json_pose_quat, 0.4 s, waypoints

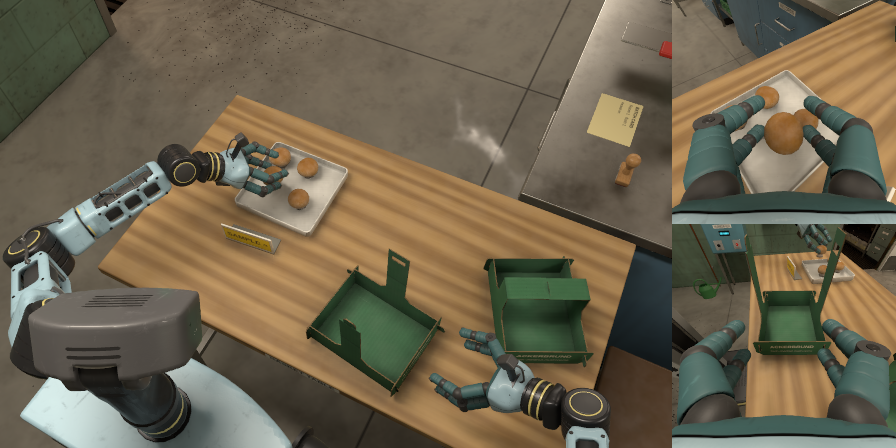R 371 -290 170, 13 91 -40, 99 -14 0, 79, tips 18 -48 131, 19 48 131, -19 48 131, -19 -48 132. L 620 223 111, 66 -52 -54, -62 -78 0, 39, tips 19 28 131, 19 -27 131, -19 -29 131, -19 29 131. Base. Camera -11 -300 1159, 46 27 -85, 47 -88 -3
{"right": {"position": [0.371, -0.290, 0.170], "rotation": [0.357, -0.633, -0.549, -0.413], "gripper": 0.079, "thumb": [0.018, -0.048, 0.131], "index": [0.019, 0.048, 0.131], "middle": [-0.019, 0.048, 0.131], "ring": [-0.019, -0.048, 0.132]}, "left": {"position": [0.620, 0.223, 0.111], "rotation": [0.160, 0.829, -0.287, 0.453], "gripper": 0.039, "thumb": [0.019, 0.028, 0.131], "index": [0.019, -0.027, 0.131], "middle": [-0.019, -0.029, 0.131], "ring": [-0.019, 0.029, 0.131]}, "base": [0.000, 0.000, 0.000]}

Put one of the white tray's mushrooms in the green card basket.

{"right": {"gripper": 0.080, "thumb": [0.018, -0.047, 0.131], "index": [0.019, 0.048, 0.130], "middle": [-0.019, 0.048, 0.130]}, "left": {"position": [0.559, 0.124, 0.140], "rotation": [0.247, 0.766, -0.411, 0.427], "index": [0.019, -0.028, 0.131], "middle": [-0.019, -0.021, 0.130], "ring": [-0.019, 0.022, 0.130]}}
